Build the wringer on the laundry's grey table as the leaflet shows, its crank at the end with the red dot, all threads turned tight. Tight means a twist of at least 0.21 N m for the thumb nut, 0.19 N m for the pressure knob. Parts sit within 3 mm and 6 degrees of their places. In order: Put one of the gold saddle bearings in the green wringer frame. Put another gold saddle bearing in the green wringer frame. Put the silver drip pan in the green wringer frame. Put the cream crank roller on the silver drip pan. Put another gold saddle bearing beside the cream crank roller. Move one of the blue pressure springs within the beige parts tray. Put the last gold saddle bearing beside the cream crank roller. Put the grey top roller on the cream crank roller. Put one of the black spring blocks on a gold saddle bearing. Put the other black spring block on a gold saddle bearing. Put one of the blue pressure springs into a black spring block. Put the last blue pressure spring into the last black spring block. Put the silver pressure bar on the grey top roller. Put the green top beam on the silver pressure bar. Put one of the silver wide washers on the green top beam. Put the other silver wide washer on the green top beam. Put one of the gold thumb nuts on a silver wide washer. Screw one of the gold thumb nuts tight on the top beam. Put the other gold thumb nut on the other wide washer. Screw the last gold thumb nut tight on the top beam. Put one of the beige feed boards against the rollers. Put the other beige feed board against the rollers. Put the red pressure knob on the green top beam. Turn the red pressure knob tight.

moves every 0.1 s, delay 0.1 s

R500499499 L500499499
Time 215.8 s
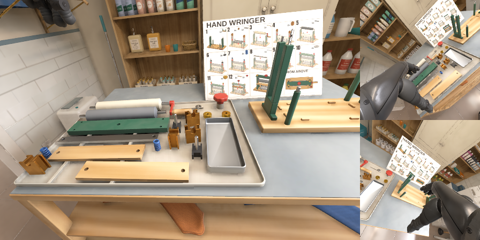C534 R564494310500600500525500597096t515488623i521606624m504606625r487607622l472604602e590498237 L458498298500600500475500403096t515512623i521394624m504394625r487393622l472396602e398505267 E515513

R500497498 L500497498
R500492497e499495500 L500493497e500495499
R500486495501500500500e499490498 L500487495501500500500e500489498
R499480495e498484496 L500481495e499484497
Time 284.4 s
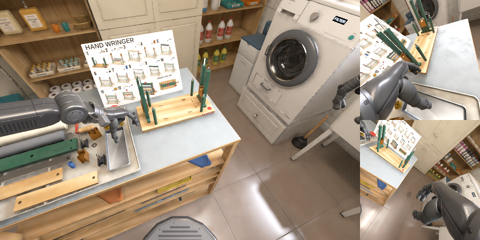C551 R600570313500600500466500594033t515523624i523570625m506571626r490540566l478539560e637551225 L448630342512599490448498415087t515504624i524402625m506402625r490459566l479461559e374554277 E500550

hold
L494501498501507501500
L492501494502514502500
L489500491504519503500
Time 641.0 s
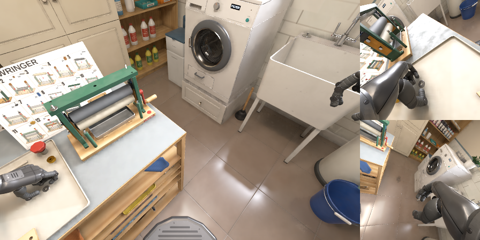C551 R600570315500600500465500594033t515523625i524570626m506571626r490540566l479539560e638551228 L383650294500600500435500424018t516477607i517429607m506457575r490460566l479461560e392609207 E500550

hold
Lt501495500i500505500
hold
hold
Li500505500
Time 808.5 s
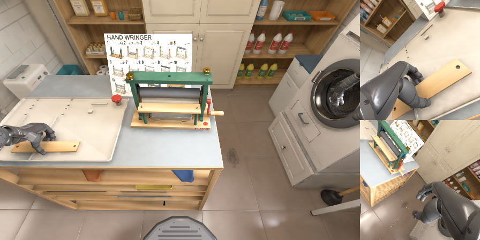C551 R600569315500600500465500594033t515523625i524570626m506571626r490540566l479539560e638551228 L365645338495600499500499400042t514499624i522442624m504443622r491467567l480466560e364557248 E500550

hold
L501483501
L503466502
L511450507
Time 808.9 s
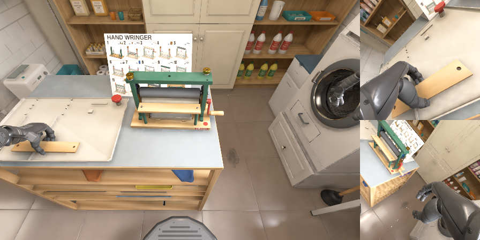C551 R600569315500600500465500594033t515523625i524570626m506571626r490540566l479539560e638551227 L365644338495600498500498400042t512499624i521442624m505442623r491467567l480466560e364557247 E500550

L521448510499500500500
L530448515498500499500
L535452518e501493512
L538454521498501499500
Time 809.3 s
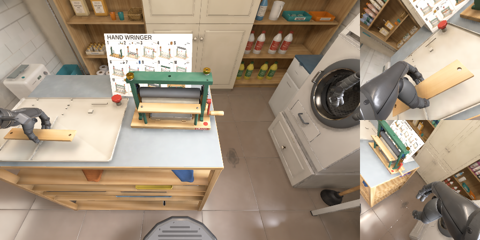C551 R600569315500600500465500594033t515523625i524570626m506571626r490540566l479539560e638551228 L373622342496600497500497400042t511499624i521442624m505442623r491467567l480466560e364554245 E500550

L539455521498501500500
L540457520
L541458520498500500500
L543459522498500499500
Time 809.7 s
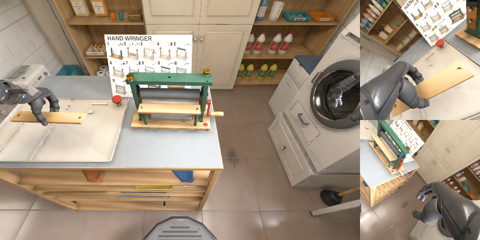C551 R600570315500600500465500594033t515523625i524570626m506571626r490540566l479539560e638551227 L386608349496600496500496400042t511499624i521442624m505441623r491467567l480466560e365553252 E500550

L544461523498501499500
Re499500500 L544463523498501499500e516478538
L546465523498501500500e519474539
L547468524498500500500
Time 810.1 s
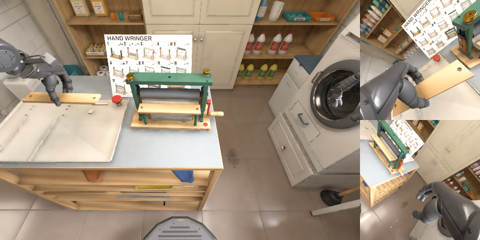C551 R600570315500600500465500594033t515523625i524570626m506571626r490540566l479539560e638551227 L404593357497600493499493400042t511499624i521442624m505442623r491467567l480466560e369548266 E500550

L550472524498501500500
L551474526498501499500
L551478526498501499500
L553483527498500499500e539485541
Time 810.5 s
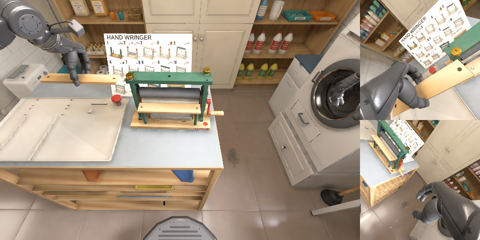C551 R600569315500600500466500594033t515523625i524570626m506571626r490540566l479539560e638551227 L425580368497599490498490401042t511499624i521442624m505441623r491467567l480466560e383538286 E500550

L553487526498500500500e542485538
L554492526498501500500e545488536
L555496527498501500500
L554503527498501499500
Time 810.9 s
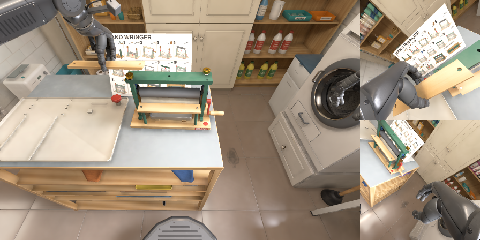C551 R600569315500600500465500594033t515523625i524570626m506571626r490540566l479539560e638551227 L444575377498599487497487401042t511499624i521442624m505441623r491467567l480466560e395534297 E500550

L553508526
L552512526499501499500
L551516525499500500500
L551520525498500500500e565510519
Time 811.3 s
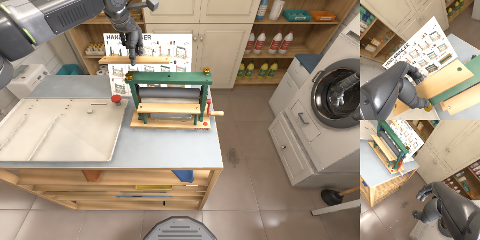C551 R600570315500600500465500594033t515523625i524570626m506571626r490540566l479539560e638551227 L465578387498599484496484401042t511499624i521442624m505441623r491467567l480466560e415535309 E500550

L548524524e567513515
L541526521499501499500e564517510
L535528518
L525534513
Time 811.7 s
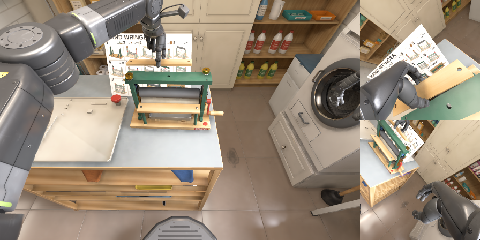C551 R600570315500600500466500594033t515523625i524570626m506571626r490540566l479539560e637551227 L484587397499598481495481402042t511499624i521442624m505441623r491467567l480466560e441540315 E500550

L515545507500500500500
L505552503
L501550501
L499537500
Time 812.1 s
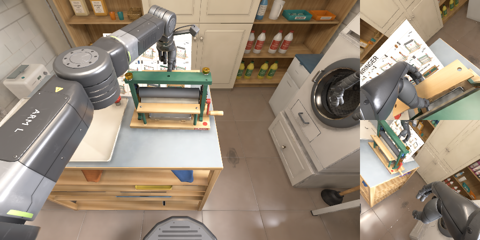C551 R599569315500600500465500594033t515523625i524570626m506571626r490540566l479539560e637551227 L491604400499598480495480402042t511499624i521442624m505441623r491467567l480466560e456551315 E500550

L499519499
hold
L499498499
hold
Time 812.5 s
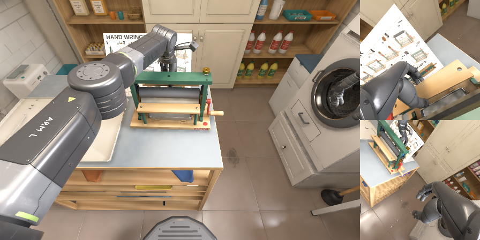C551 R599569315500600500465500594033t515523625i524570626m506571626r490540566l479539560e638551227 L492614400499598480495480402042t511499624i521442624m505441623r491467567l480466560e458556314 E500550

hold
hold
hold
L499499495501499501500
L499500490501497503500
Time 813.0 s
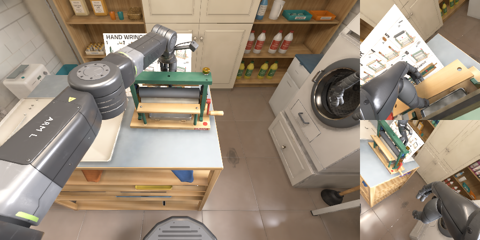C551 R599569315500600500465500594033t515523625i524570626m506571626r490540566l479539560e637551227 L492614401499598480495480402042t511499624i521442624m505441623r491467567l480466560e459556314 E500550

L498501487501496504500
L498501487500497503500e486493502
L498501491500498502500
hold
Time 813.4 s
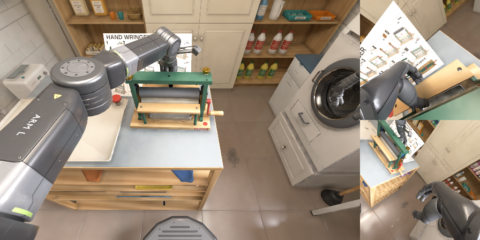C551 R599569315500600500465500594033t515523625i524570626m506571626r490540566l479539560e638551227 L491615396495598481500481402042t511499624i521442624m505441623r491467567l480466560e451555315 E500550

hold
hold
hold
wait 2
L498498498
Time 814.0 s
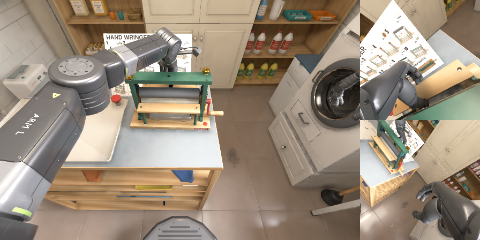C551 R599570315500600500465500594033t515523625i524570626m506571626r490540566l479539560e638551227 L491615396495598481501481402042t511499624i521442624m505441623r491467567l480466560e450554315 E500550

L498498497
hold
L499498498
hold
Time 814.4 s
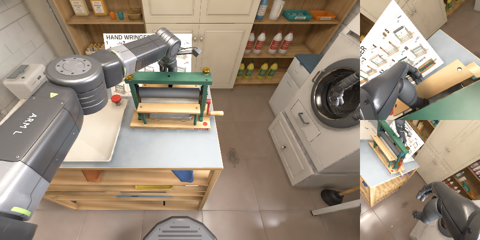C551 R599570315500600500465500594033t515523625i524570626m506571626r490540566l479539560e638551227 L491615396495598481501481402042t511499624i521442624m505441623r491467567l480466560e449554316 E500550

L499498499
hold
L499499500
L500500500
L500500500
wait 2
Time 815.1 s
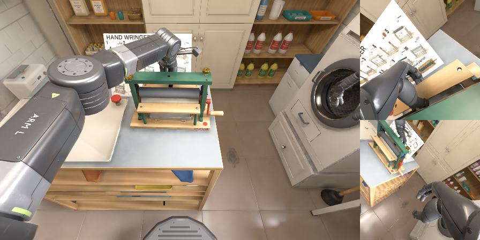C551 R599570315500600500465500594033t515523625i524570626m506571626r490540566l479539560e638551227 L491615396495598481501481402042t511499624i521442624m505441623r491467567l480466560e450554316 E500550

L499501499
L499503499502499500500
L499504499503499500500
L498503498504500500500
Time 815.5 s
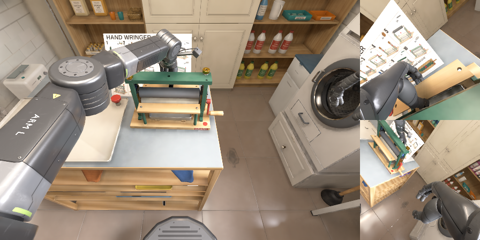C551 R599570315500600500465500594033t515523625i524570626m506571626r490540566l479539560e637551227 L491616396495598482501483402042t511499624i521442624m505441623r491467567l480466560e449554315 E500550

L499501498503500500500
hold
hold
hold
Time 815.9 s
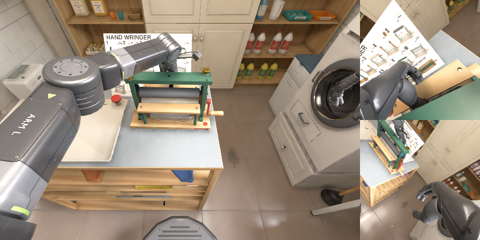C551 R599570315500600500465500594033t515523625i524570626m506571626r490540566l479539560e638551227 L491617396495599486501486401042t510499624i521442624m505441623r491467567l480466560e447555316 E500550

hold
hold
L499500498503500500500
L499501497506500500500
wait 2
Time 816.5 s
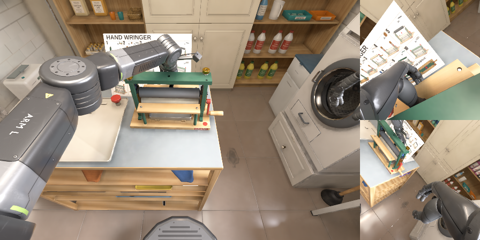C551 R599570315500600500465500594033t515523625i524570626m506571626r490540566l479539560e637551227 L491618396495599489501489401042t510499624i521442624m505441623r491467567l480466560e444554316 E500550

L499499499501500500500
hold
hold
hold
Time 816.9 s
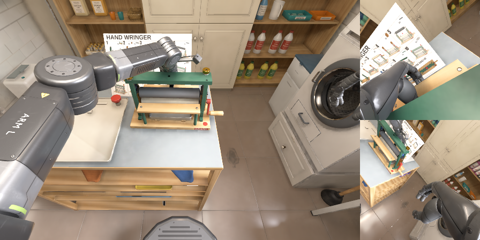C551 R599570315500600500465500594033t515523625i524570626m506571626r490540566l479539560e638551227 L491618396495599492501492400042t510499624i521442624m505441623r491467567l480466560e443554316 E500550

Lt508512499i500495500m500495499
Lt510514499i499495500m501495499
Lt509514498i498495499m501495499
Lt507515496i499495499m501494500
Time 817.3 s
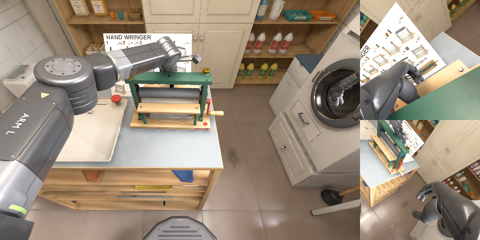C551 R599570315500600500465500594033t515523625i524570626m506571626r490540566l479539560e638551227 L491618396494599492501492400053t516506624i521438624m505437622r491467567l480466560e443554315 E500550

Lt505510497i501495499m500496501
Lt502503499m499498501
Lt499501499
Lt498501499
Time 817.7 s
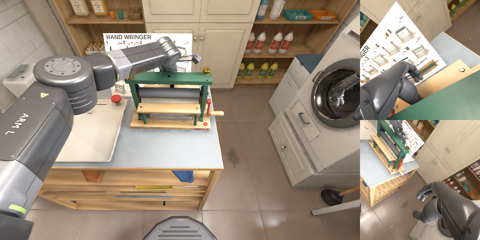C551 R600570314500600500465500594033t515523625i524570626m506571626r490540566l479539560e638551226 L491618396495599492501492400058t517506624i521433623m505433623r491467567l480466560e443554315 E500550

L501499497t497500499
Lt499500499
Lt500499499
Lt502498500
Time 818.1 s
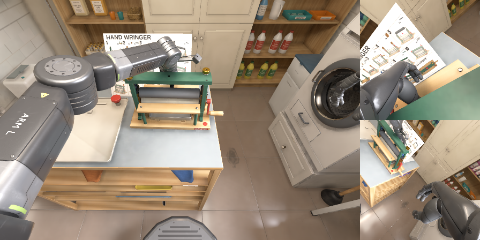C551 R599570315500600500465500594033t515523625i524570626m506571626r490540566l479539560e637551227 L491618396495599492501492400053t514501624i521432623m505433623r491467567l480466560e443554315 E500550

Lt503498500
Lt503499500
Lt502503500
Lt502508499
L500498499t501513498
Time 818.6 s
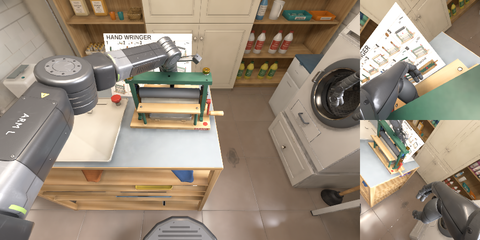C551 R600569315500600500465500594033t515523625i524570626m506571626r490540566l479539560e638551227 L491618396495599491501491400052t516500624i521432623m505433623r491467567l480466560e443554316 E500550

L500494498t501514497
L500489499t501514497
L500483503t502509498
L500481509t502501499
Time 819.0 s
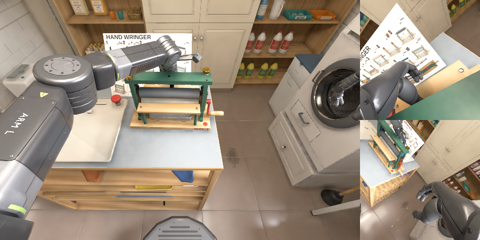C551 R600570315500600500465500594033t515523625i524570626m506571626r490540566l479539560e638551226 L491616396495599492501492400059t515507624i521432623m505433623r491467567l480466560e443553315 E500550

L501479517t501500499
L500484519t498497500i500501500m500501500
L499492512t498496501i500503501m500501501
Lt498496501i500505501m500502502
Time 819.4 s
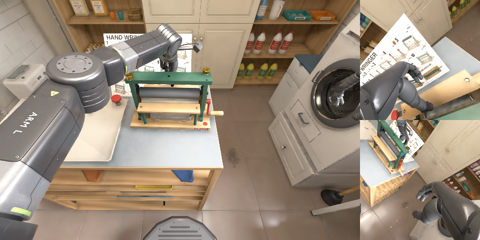C551 R600569315500600500465500594033t515523625i524570626m506571626r490540566l479539560e638551227 L492609403495599491501491400061t517509623i521432623m505434623r491467567l480466560e452553316 E500550

L498498500t499496501
L498498499t500497501i500502501
hold
Lt500498500i500499501m499500501
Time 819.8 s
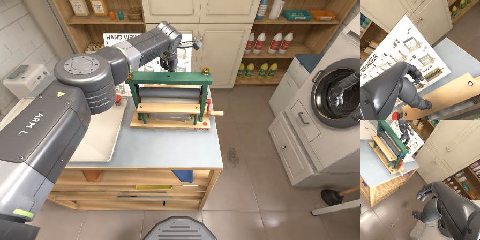C551 R599569315500600500465500594033t515523625i524570626m506571626r490540566l479539560e638551227 L492609404495599491501492400053t515504624i521437624m505435625r491467567l480466560e454553315 E500550

Li500499501
hold
L499499499
hold
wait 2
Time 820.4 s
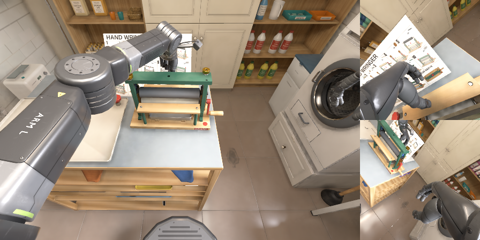C551 R599570315500600500465500594033t515523625i524570626m506571626r490540566l479539560e638551227 L492609404495599492501492400051t515502624i521436625m504435626r491467567l480466560e454553315 E500550

Lt500501500i500495501m500499500
Lt500504500i501484503m501490502r500499500
Lt500507500i501473502m501476503r500497499l500499500
Lt500508499i502466498m502467501r500497500l500497499
Lt500506499i502475496m502474499r499494500l500497501
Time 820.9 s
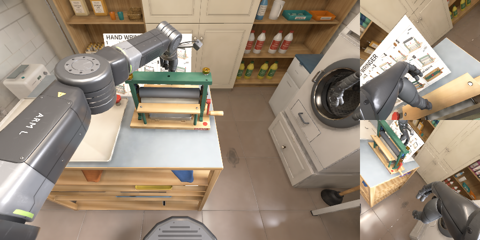C551 R599570315500600500465500594033t515523625i524570626m506571626r490540566l479539560e638551227 L492609404495599492501492400083t515509624i523408628m505413629r491465566l480465560e454553315 E500550

Li501486497m502481497
Lr500497499l500499500
Lr500499500l500499500
L499498499t500499500i500503500m500500499l499498499
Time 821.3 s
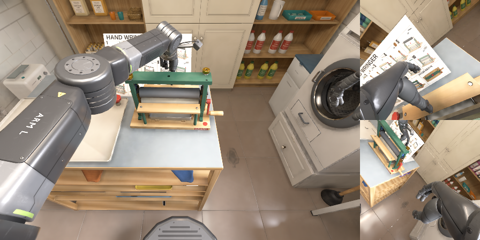C551 R599570315500600500465500594033t515523625i524570626m506571626r490540566l479539560e638551227 L492609404495599492501492400096t515512623i524395625m507395626r490461566l479462561e454553315 E500550

L499485499t500493502i500509501m500507500r500499500
L499468499t500488502i500514501m500511500l500499499
L493452498500501499500t500485501i500513500m500512500
L483446497500503499500i500511500m500512500
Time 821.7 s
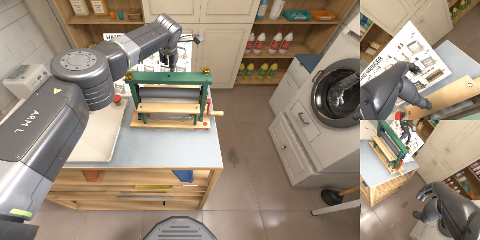C551 R599570315500600500465500594033t515523625i524570626m506571626r490540566l479539560e638551227 L492602404495600492501492400083t515503625i524407626m507403626r490460566l479461560e453550315 E500550

L467452495501505499500t500492499i500504500m500510500
L453464494502508499500t500497500i500503500m500505500
L442478494502509499500m500501500e438487493
L438487494501510498500t500494500i500504500m500502500r500500499l500500499
